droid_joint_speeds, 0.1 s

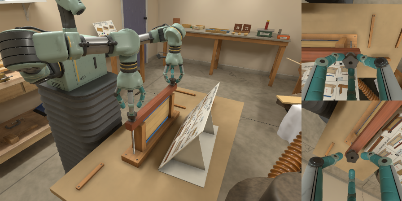R joints 121 31 -107 103 -97 102 -152, 469 -136 274, 0 0 -100, 99 13 0, 52, tips 0 -34 146, 29 17 146, -29 17 146. L joints 104 48 -88 107 -121 123 137, 469 250 245, 1 0 -100, -51 86 0, 34, tips 0 23 147, 23 -15 147, -21 -13 147. Torso joints 384. Base. Camera 837 -619 651, -44 75 -50, 86 50 0

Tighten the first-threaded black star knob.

[-0.03, -0.01, 0.00, 0.00, -0.01, -0.03, 0.03, 0.63, 0.000, 0.000, 0.000, 0.000, 0.000, 0.000, 0.000, 0.000, 0.000, 0.00, 0.00, 0.00, 0.00, 0.00, 0.00, 0.00, 0.87, 0.000, 0.000, 0.000, 0.000, 0.000, 0.000, 0.000, 0.000, 0.000, 0.000, 0.000, 0.000, 0.00]
